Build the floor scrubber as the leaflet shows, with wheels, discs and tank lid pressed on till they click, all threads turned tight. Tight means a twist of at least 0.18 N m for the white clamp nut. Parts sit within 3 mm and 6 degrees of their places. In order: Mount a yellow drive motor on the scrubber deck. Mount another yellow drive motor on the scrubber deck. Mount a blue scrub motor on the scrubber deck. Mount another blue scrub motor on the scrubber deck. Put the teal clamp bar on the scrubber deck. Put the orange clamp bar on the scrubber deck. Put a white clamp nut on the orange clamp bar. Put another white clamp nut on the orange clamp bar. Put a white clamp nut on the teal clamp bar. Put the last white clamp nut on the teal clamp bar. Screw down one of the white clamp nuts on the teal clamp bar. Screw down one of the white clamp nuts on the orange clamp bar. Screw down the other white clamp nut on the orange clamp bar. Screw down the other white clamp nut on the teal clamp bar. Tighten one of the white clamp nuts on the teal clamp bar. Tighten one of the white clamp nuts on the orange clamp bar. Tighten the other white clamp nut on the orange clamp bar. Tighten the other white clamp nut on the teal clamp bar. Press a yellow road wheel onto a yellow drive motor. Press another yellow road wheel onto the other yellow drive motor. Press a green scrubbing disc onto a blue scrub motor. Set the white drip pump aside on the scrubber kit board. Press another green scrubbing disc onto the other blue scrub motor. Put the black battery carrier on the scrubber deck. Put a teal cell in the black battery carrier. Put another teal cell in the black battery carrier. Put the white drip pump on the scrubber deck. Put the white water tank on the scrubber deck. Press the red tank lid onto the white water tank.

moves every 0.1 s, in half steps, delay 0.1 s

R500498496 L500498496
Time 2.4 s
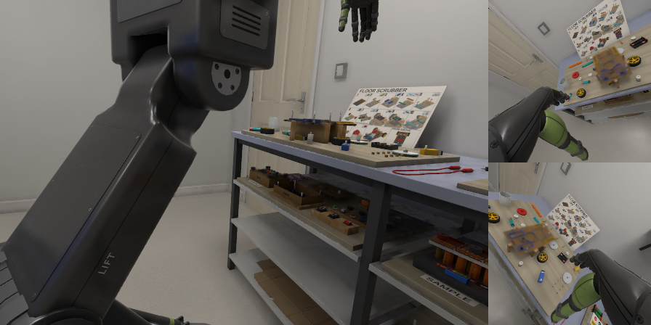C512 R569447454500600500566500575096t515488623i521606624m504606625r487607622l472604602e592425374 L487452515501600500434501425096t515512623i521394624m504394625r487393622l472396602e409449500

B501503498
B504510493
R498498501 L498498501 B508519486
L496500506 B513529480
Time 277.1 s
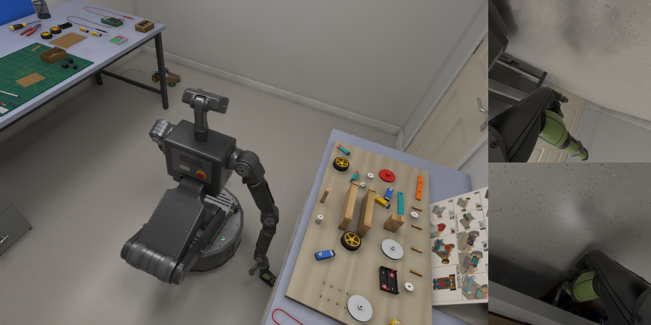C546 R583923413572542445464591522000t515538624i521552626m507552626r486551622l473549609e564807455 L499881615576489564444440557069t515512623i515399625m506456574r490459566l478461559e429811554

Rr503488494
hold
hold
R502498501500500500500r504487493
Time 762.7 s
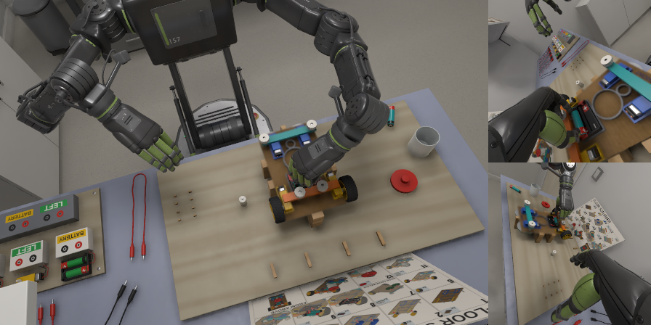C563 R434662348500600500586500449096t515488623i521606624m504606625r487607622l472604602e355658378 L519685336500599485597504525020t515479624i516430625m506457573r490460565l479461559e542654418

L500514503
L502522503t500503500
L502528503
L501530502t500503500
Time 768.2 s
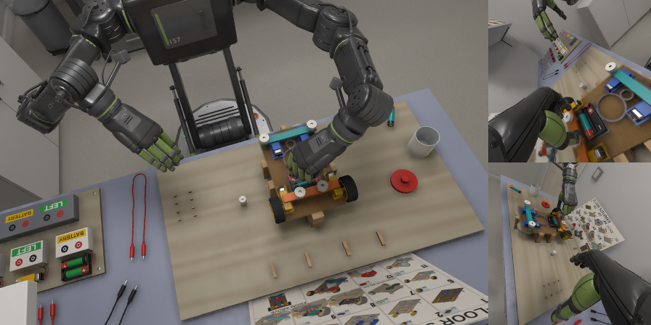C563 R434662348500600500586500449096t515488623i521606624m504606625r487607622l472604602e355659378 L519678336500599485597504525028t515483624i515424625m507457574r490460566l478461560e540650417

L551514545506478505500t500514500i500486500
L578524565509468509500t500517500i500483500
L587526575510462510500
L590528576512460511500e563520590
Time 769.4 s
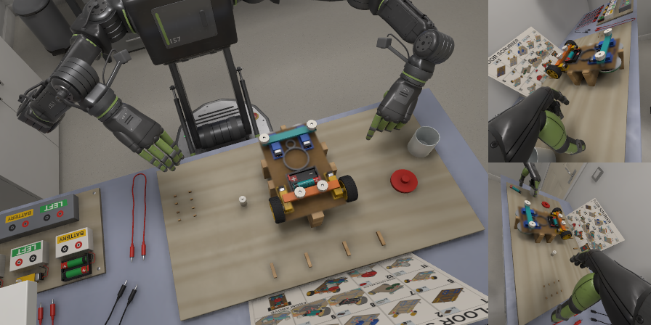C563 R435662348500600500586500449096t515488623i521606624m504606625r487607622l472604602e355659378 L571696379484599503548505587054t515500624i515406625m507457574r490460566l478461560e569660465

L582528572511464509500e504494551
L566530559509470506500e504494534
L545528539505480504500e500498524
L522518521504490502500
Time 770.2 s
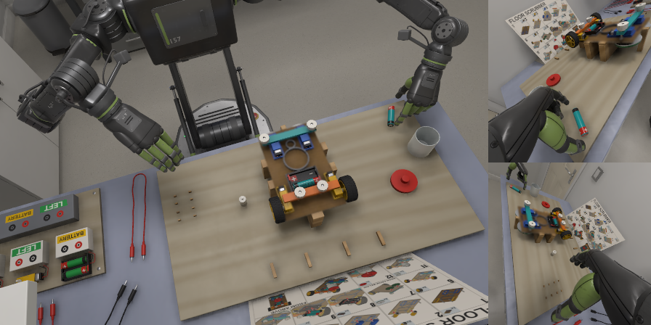C563 R435662348500600500586500449096t515488623i521606624m504606625r487607622l472604602e355659378 L590704394476597505522500597054t515500624i515406625m507457574r490460566l478461560e570660478

hold
hold
L494496499
hold
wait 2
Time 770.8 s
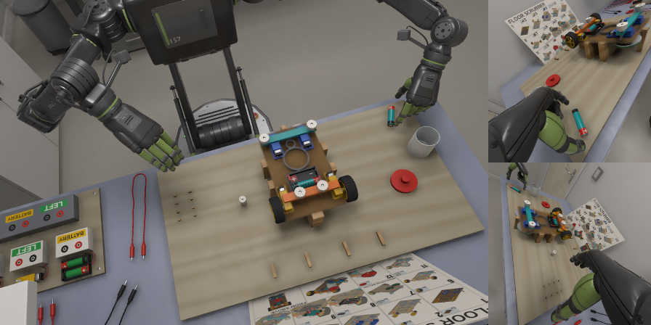C563 R435662348500600500586500449096t515488623i521606624m504606625r487607622l472604602e355659378 L589704393477597506523500597054t515500624i515406625m507457574r490460566l478461560e570660477

L495506503
L491514504
L491518504
L492516503
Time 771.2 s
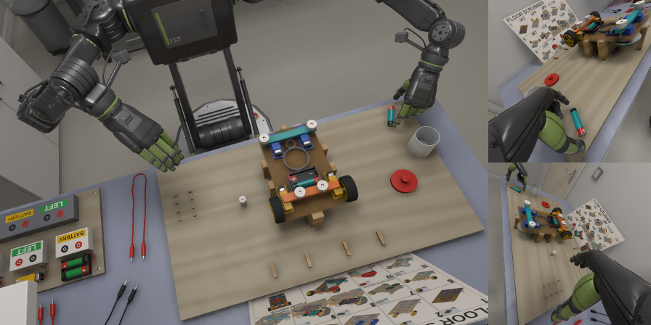C563 R435662348500600500586500449096t515488623i521606624m504606625r487607622l472604602e355659378 L588707394477597506523500597054t515500624i515406625m507457574r490460566l478461560e570660478

L492516503
L492514503
L495508503
hold
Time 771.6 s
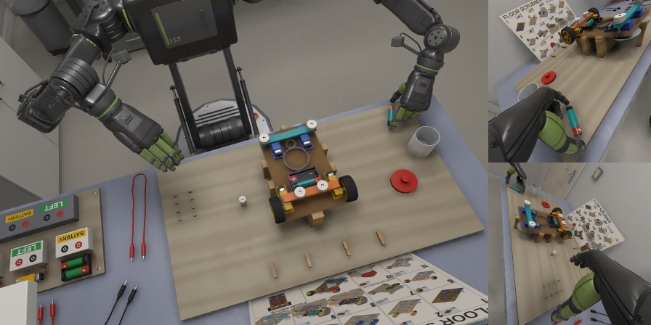C563 R435662348500600500586500449096t515488623i521606624m504606625r487607622l472604602e355659378 L587710394477597506523500597054t515500624i515406625m507457574r490460566l478461560e570661479

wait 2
Lt500486500i500511500
hold
Lt500494500i500511500
Li501500500
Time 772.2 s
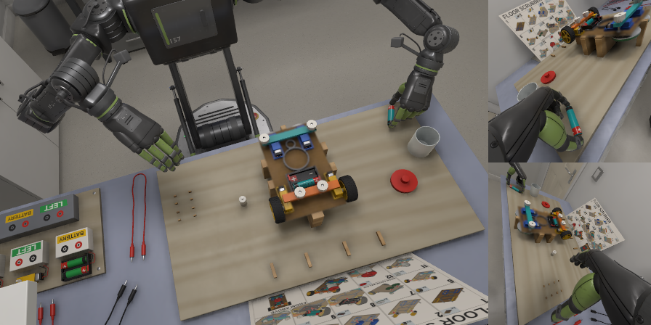C563 R435662348500600500586500449096t515488623i521606624m504606625r487607622l472604602e355659378 L587711394477597506523500597041t515491624i515414626m507457574r490460566l478461560e570661479

Lt501493500i501506500m500500499r500500499l501500499
Lt501484499i501512499m500500497r500500497l501500497
Lt501481499i501517499
Lm500500497r500500497l501500497
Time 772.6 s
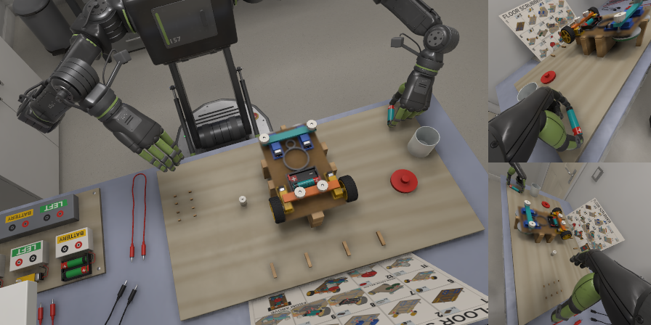C563 R435662348500600500586500449096t515488623i521606624m504606625r487607622l472604602e355659378 L587711394477597506523500597040t515491624i515415625m507457573r491460565l479461558e570661479

Lt501481498i501518498m500500497r500500497
Lm500500497l500500498
Lt501482498m500500497r500500497l500500498
hold
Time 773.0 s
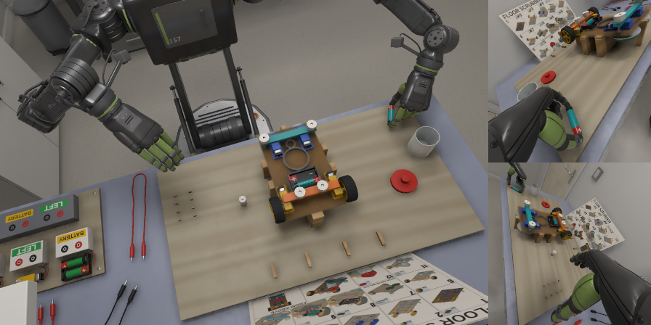C563 R435662348500600500586500449096t515488623i521606624m504606625r487607622l472604602e355659378 L587711394477597506523500597038t515490624i515415625m507457569r491460561l479461555e570661479

Lm500500497r499499497l500499498
L492480496500496500500
L482448488500488500500m500500497l500499498
L464434476500472500500
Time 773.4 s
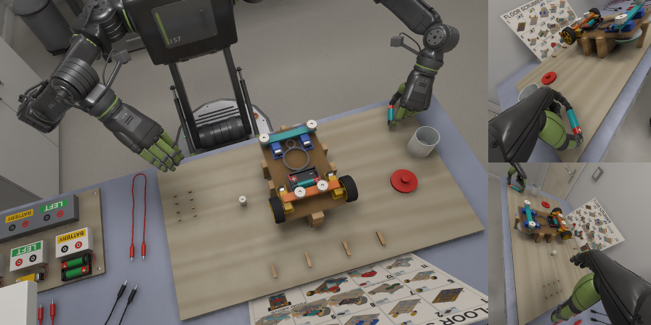C563 R435662348500600500586500449096t515488623i521606624m504606625r487607622l472604602e355659378 L586708393476597505520500598039t515490624i515415625m507456565r490460558l479460553e570660480

L442444460499452498500m500499498r500499499l500499499
L428460450500440500500
L422470448500438500500
L423472446500436500500m500499500r500498499
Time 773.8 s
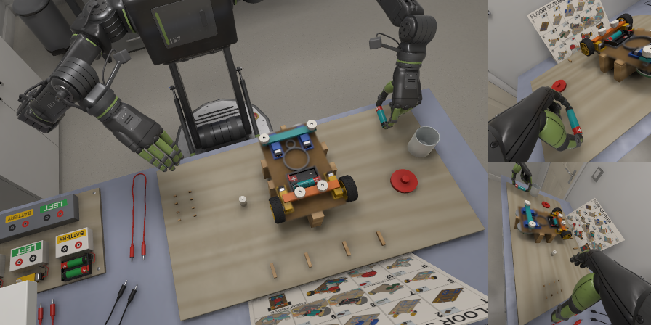C563 R434662348500600500586500449096t515488623i521606624m504606625r487607622l472604602e355659378 L574698385476597497485500599039t515490624i515415625m507456563r490459557l478459551e570658484

L424474448500436500500
L424474448500436500500
L423474446500436500500e496500410
L424470444497434500500e487496392
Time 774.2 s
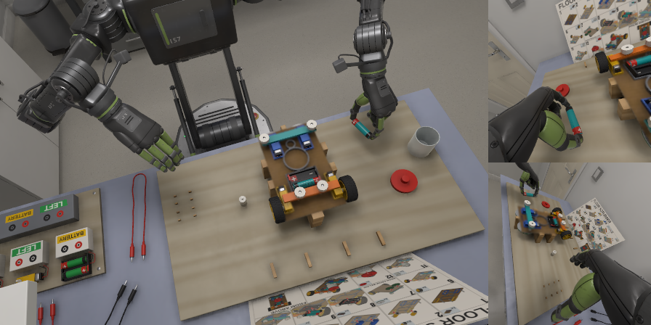C563 R435662348500600500586500449096t515488623i521606624m504606625r487607622l472604602e355659378 L558693373480597487442499582039t515490624i515415625m507455563r490457556l478459551e570658476

L423470442499434498500e476496375
L422474445500434500500e460494364
L419472444500434500500e443486357
L420474446500434500500
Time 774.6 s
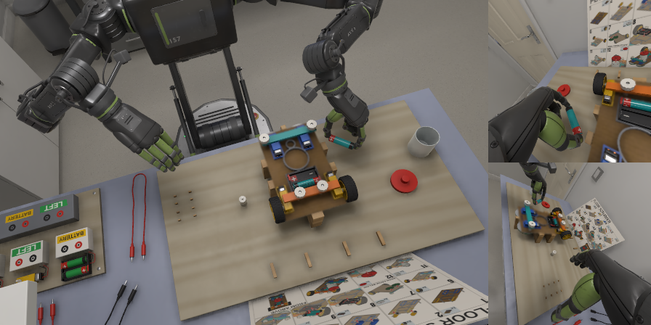C563 R435662348500600500586500449096t515488623i521606624m504606625r487607622l472604602e355658378 L541687360489597478410500545039t515490624i515415625m507455563r490457556l478459551e565657450

L420474446500434500500e411466370
L422476448502436499500e402450385
L425478450500440497500e394444401
L436492457499448498500e396448422
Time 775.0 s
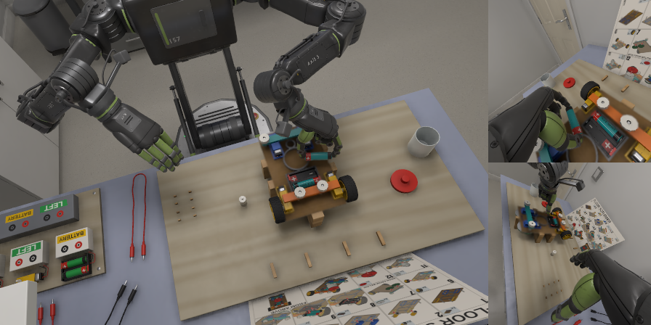C563 R434661348500600500586500449096t515488623i521606624m504606625r487607622l472604602e355658378 L525682348500597476400500498039t515490624i515415625m507455563r490457556l478459551e546650423

L458514471500464500500e425472453
L477520484498480501500e458492476
L492514496498492501500e482500488
hold
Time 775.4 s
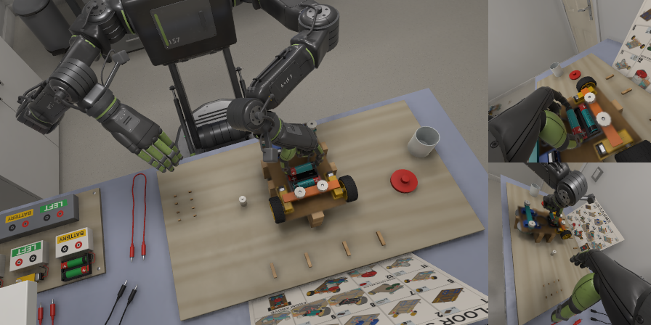C563 R434662348500600500586500449096t515488623i521606624m504606625r487607622l472604602e355659378 L516685342506597477403500474039t515490624i515415625m507455563r490457556l478459551e530643411

hold
hold
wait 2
L502498503
L503500505
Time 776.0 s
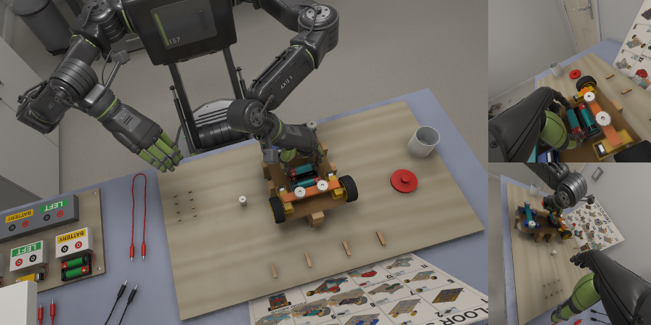C563 R434662348500600500586500449096t515488623i521606624m504606625r487607622l472604602e355659378 L517685342506597476403500474039t515490624i515415625m507455563r490457556l478459551e530643411

L502498503
Lt500482498
hold
hold
L500500500500500503500
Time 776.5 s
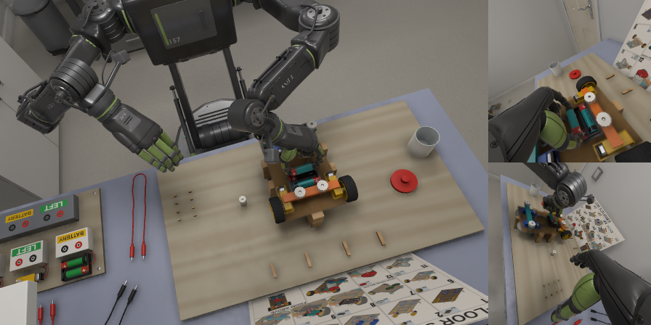C563 R434662348500600500586500449096t515488623i521606624m504606625r487607622l472604602e355659378 L517685342506597476403500474039t515490624i515415625m507455563r490457556l478459551e530643411

L500504497498502504500e501496502
L500506497498502504500e498488501
L501506502e497490500
L501508502e496494498
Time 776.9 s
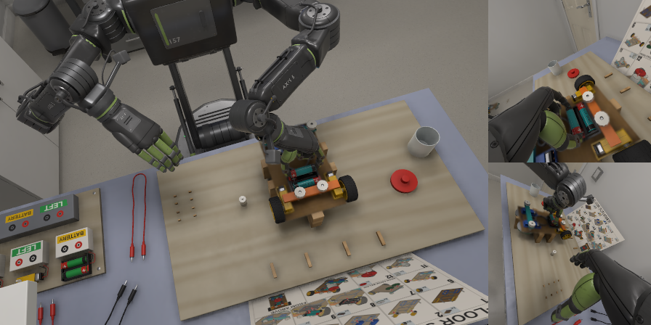C563 R434662348500600500586500449096t515488623i521606624m504606625r487607622l472604602e355659378 L517686342504597476403498475039t514490624i515415625m507455563r490457556l478459551e530642411

L501508502e496494498
hold
hold
hold
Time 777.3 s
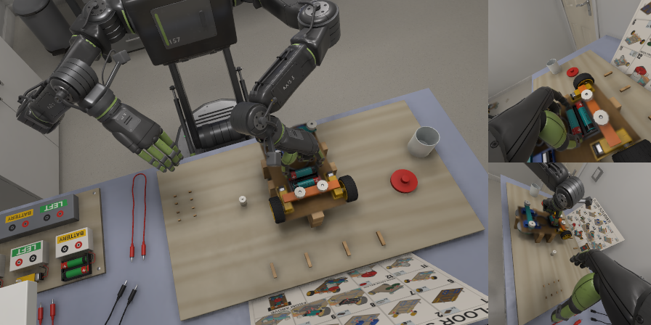C563 R434662348500600500586500449096t515488623i521606624m504606625r487607622l472604602e355659378 L517688341504597476403497475039t514490624i515415625m507455563r490457556l478459551e530641412

Lt500489499i501511500
Lt500498500i500502500e497494500
L500496503t500502500i500498500
L500494503t500503500i500496500
L500478503t500506500i500495500m500501502r500501501l500501501e494480502
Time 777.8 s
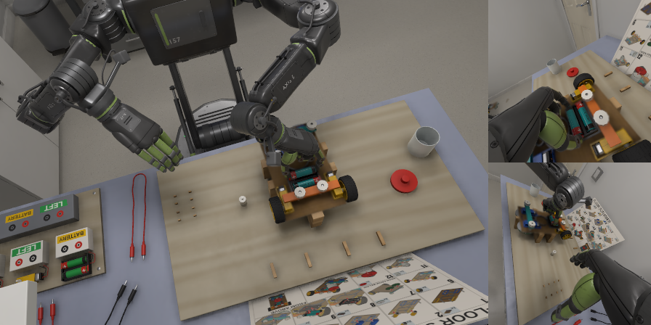C563 R434662348500600500586500449096t515488623i521606624m504606625r487607622l472604602e355659378 L517688341504597476403497475042t514491624i515414625m507455563r490457556l478459551e530640412

L501464502i500496500m500501505r500501502l500501504e491466504
L501472502t501504500m500502507r500502506l500501503e492474503
Li501500500m500501507r500501504l501501506
Lm500500506r500503504l501501504
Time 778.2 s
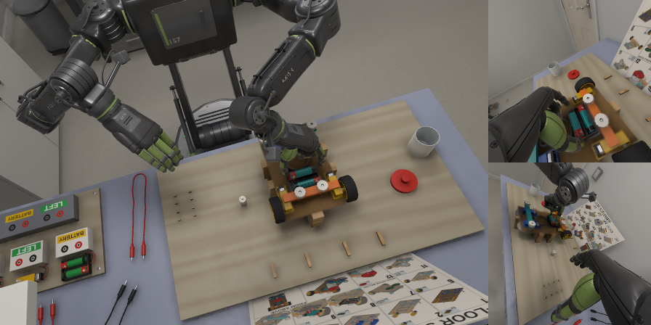C563 R434662348500600500586500449096t515488623i521606624m504606625r487607622l472604602e355659378 L517683341503597475403497475049t514497624i514409625m507456568r490459559l478460554e529635412

Lr500502503l501501504
Lt500494500i500506500m500500502r500500504
L500498503504500499500t500488500i500512500
L500500503507500500500i500512500e484496492
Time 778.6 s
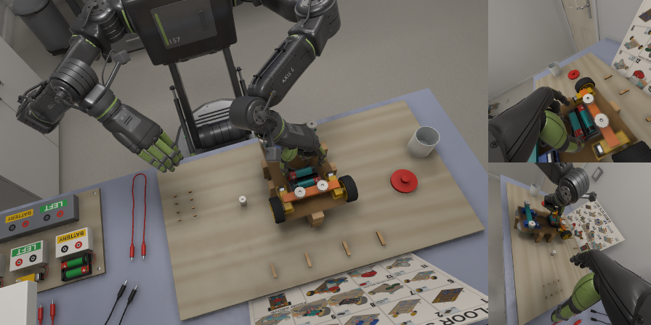C563 R434662348500600500586500449096t515488623i521606624m504606625r487607622l472604602e355659378 L517683341503597476403497475047t515496624i515411625m507456574r490461564l479461559e529635412

L501502502509498499500t499500500i500501500e480490492
L501500502508498497500t500496500i500505500m500500499l500500499
L500500500506500498500t500498500i500503500m499500500l500499500e483496493
L500500500506500498500e481492494
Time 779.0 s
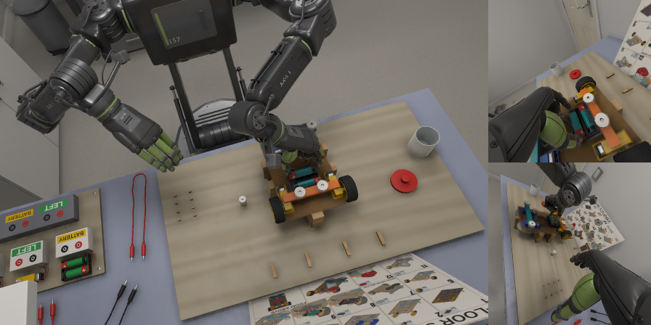C563 R434662348500600500586500449096t515488623i521606624m504606625r487607622l472604602e355658378 L517684341505598481403500474035t515488625i515420625m507457574r490460566l479461559e525633411

L501498502506500498500i500502500m500500501l500500501e481492494
L501500502504500499500t500492499i500509499m500500499r500500499l500500499e484492494
L500506503503500500500t500497500i499500500m500500501r500500501l500501500e491502494
L500506503t500499500
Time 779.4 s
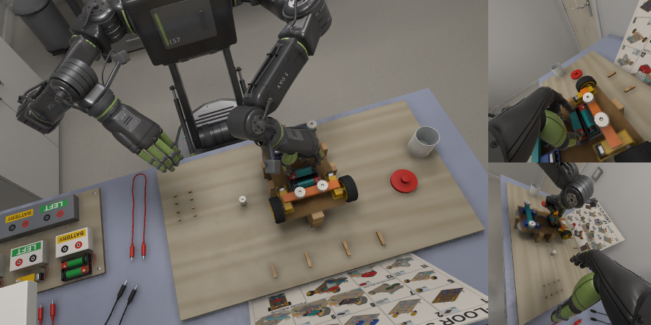C563 R434662348500600500586500449096t515488623i521606624m504606625r487607622l472604602e355659378 L517685341506599486403502475027t515484624i515426625m506457574r490460565l479461559e522631410

L501512502i500496500m500500501r500500501
L502514503
L501520504
L502526503
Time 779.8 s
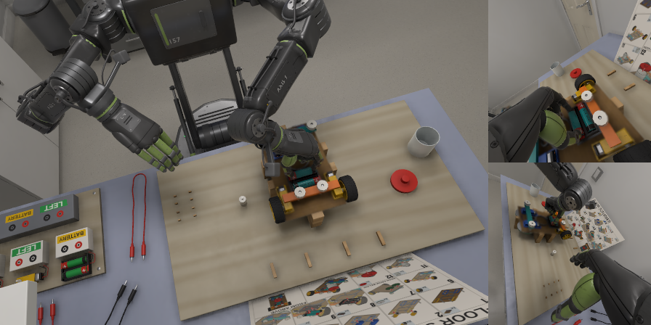C563 R434662348500600500586500449096t515488623i521606624m504606625r487607622l472604602e355659378 L517687341506599486403502475027t515482624i515424625m506457575r490460566l478461560e522633410

L501530502
L501528502
L501530502
Li499500501
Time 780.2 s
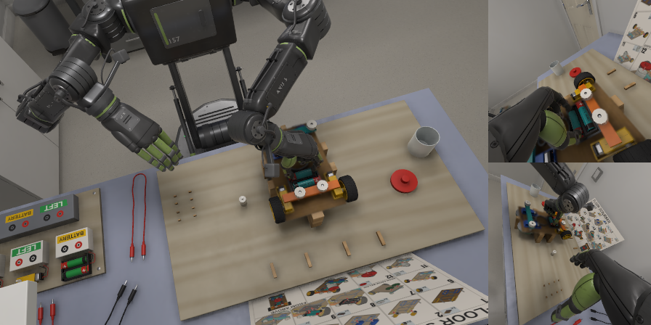C563 R434661349500600500586500449096t515488623i521606624m504606625r487607622l472604602e355659378 L517689341506599485403502474027t515482624i515424625m506457575r490460566l478461560e522634409

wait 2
Lt500501501
hold
L501526502
L501510502
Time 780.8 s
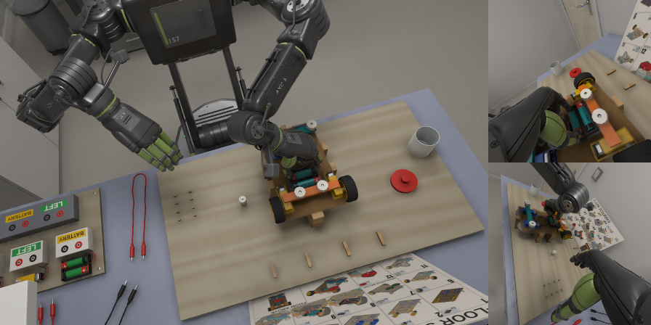C563 R434662349500600500586500449096t515488623i521606624m504606625r487607622l472604602e355659378 L517689341507599485403503474027t515482624i515424625m506457575r490460566l478461560e522634409

L501492502
L501472502i500499501
L501454504t500501500i500499500
L499448506t500500499i500501499e491472504
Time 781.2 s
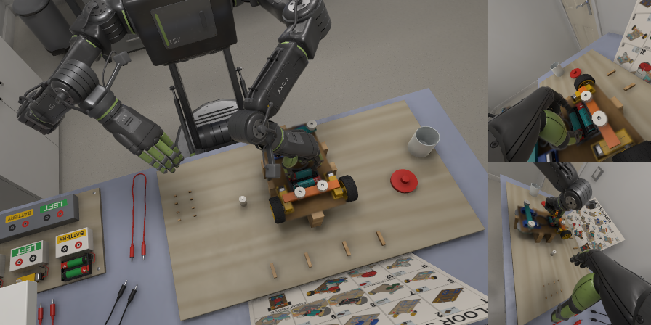C563 R434662348500600500586500449096t515488623i521606624m504606625r487607622l472604602e355659378 L517685341506599487403502475028t515483625i515423626m506457574r490460566l478461560e522633410

L499454506i500501499
L500470503
hold
L503498500
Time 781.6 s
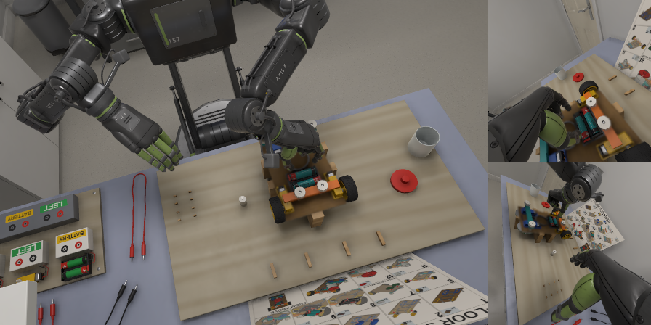C563 R434662348500600500586500449096t515488623i521606624m504606625r487607622l472604602e355659378 L517678341506599486403502475028t515483624i515424625m506457574r490460566l478461560e521628411

hold
R497496502 L497496502500502500500t500496500i500505500
R473494500500506500500 L482494498502514499500
R445492495500512500500 L461492493504530499500t500496500
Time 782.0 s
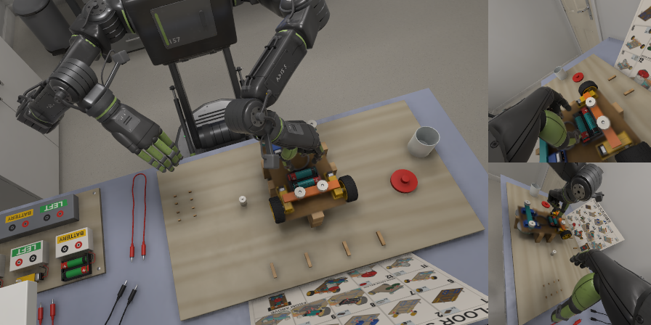C563 R433661348500600500586500449096t515488623i521606624m504606625r487607622l472604602e355659378 L516678341506599487403502476025t515481624i515426625m506457574r490460566l478461560e521628411

R421490492500518500500 L439506487507546500500t500496500i500503500
R413488491500520500500 L426522481507556500500i500504500m500499499r500500499
R427490490500516500500 L422534479509560499500i500501500m500499500r499500500e480508489
R449492494500512500500 L422536479509560499500t500496499i500505499m500500499r500500499l501499500e478508489
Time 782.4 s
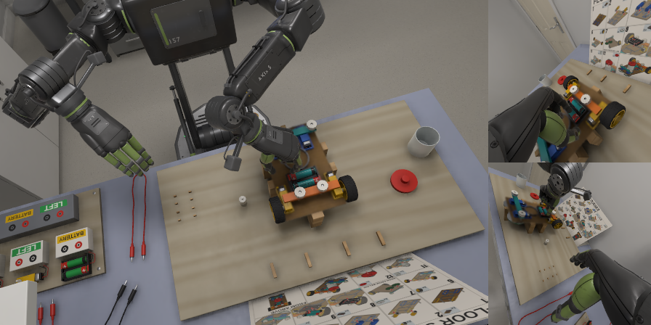C563 R417660346500600500578500438096t515488623i521606624m504606625r487607622l472604602e345659383 L502680338502600490401503512019t515477624i515430625m506457574r490460566l478461560e518628410

R474494498 L423536481508560501500t500500501i500499500m500500501r500500501e479512488
L426536481508560501500t500501500i500499500r500499500
L429538482507556500500r500500501
L435542484506550501500r500500499
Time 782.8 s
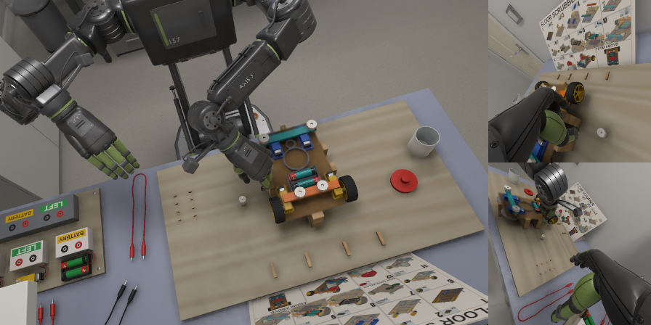C563 R411659345500600500576500435096t515488623i521606624m504606625r487607622l472604602e340659386 L485689333500600497416502554018t515477624i515430625m506457574r490460566l479461560e514631407

L457546491504534502500r500501500
L478542496501518502500r500500499
L493526500500506500500r499500500
L500508503r500499500
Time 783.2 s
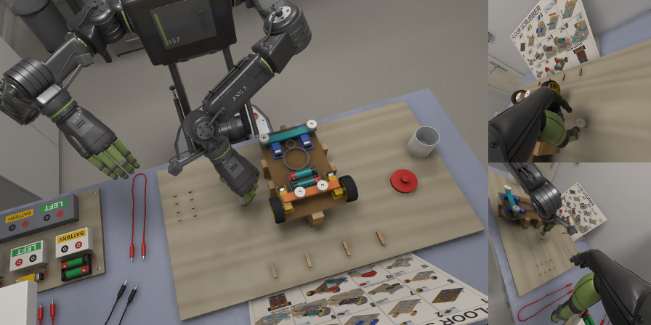C563 R411659345500600500576500435096t515488623i521606624m504606625r487607622l472604602e340658386 L477698331500600500430500571019t515477624i515430625m506456575r490460566l479461560e511636405

L502498503
hold
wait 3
L504496502
hold
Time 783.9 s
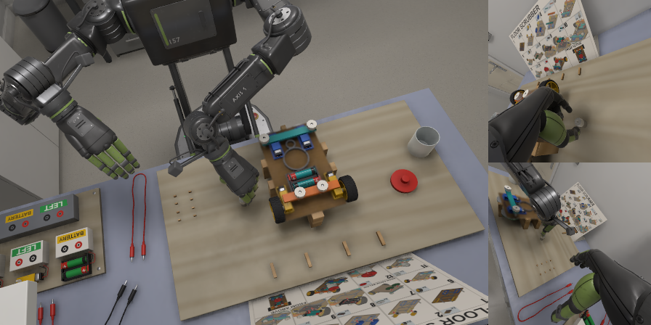C563 R412659345500600500576500435096t515488623i521606624m504606625r487607622l472604602e340658386 L477699331500600500430500571019t515477624i515430625m506456575r490459566l479460560e511637405

hold
hold
L500512503
L501524504
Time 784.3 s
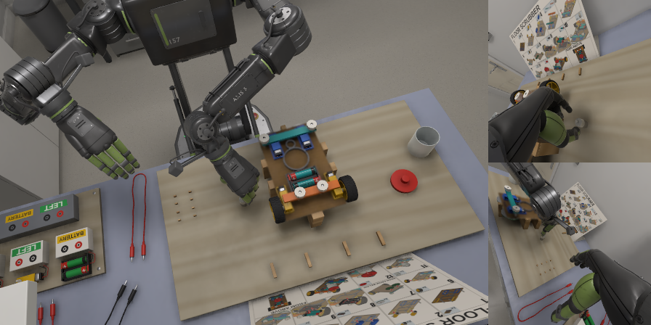C563 R412659345500600500576500435096t515488623i521606624m504606625r487607622l472604602e340658386 L477699331500600500429500571019t515477624i515430625m506456575r490459566l479460560e511637405

L501528504e495510496
L502524503
L500522503
L500520503
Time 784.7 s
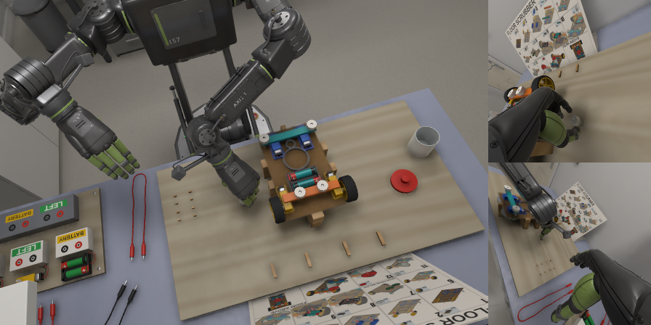C563 R412659345500600500576500435096t515488623i521606624m504606625r487607622l472604602e340659386 L477705331500600500429500571019t515477624i515430625m506456575r490459566l479460560e511639404

L501512502
hold
hold
hold
Lt500489500i500511500
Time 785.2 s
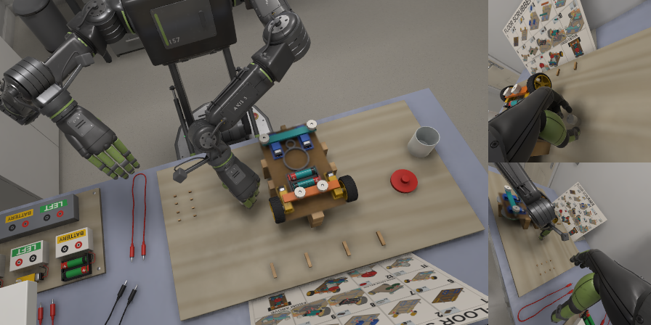C563 R412659345500600500576500435096t515488623i521606624m504606625r487607622l472604602e340658386 L477707331500600500430500571019t515477624i515430625m506456575r490459566l479460560e511641404

hold
Lt500490500i500510500
Lt500498500i500503499m500500499
Lt501494498i502508497m500500497r500500498l500500498
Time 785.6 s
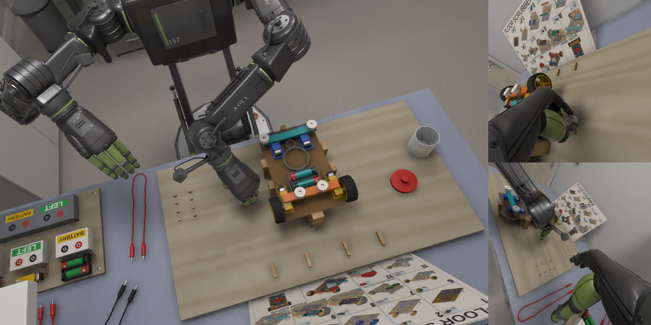C563 R412659345500600500576500435096t515488623i521606624m504606625r487607622l472604602e340658386 L477707331500600500430500571006t515468624i515438626m506456575r490459566l479460560e511641404

Lt501489496i502513495r500500497
Lt501488496m500500497l500500497
Lt501486496i501512496m500500497r500500497
Li502512496m500500497r500500497l501500498
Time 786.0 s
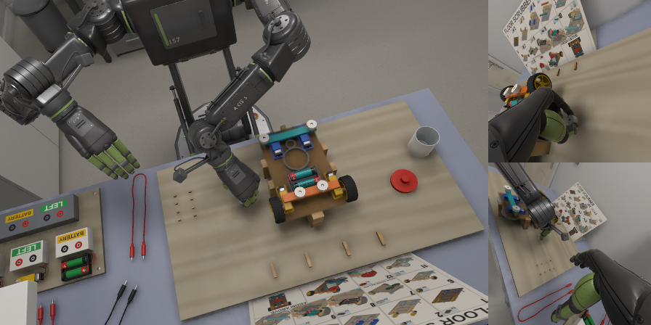C563 R412659345500600500576500435096t515488623i521606624m504606625r487607622l472604602e340659386 L477707331500600500430500571005t515468624i516440625m506456571r490459563l479460557e511641404

Lm500500497r500500497l501499498
Lm500500497r500500497l500499498
L502478503
L503446505500498500500m500500497r500499497l500500498
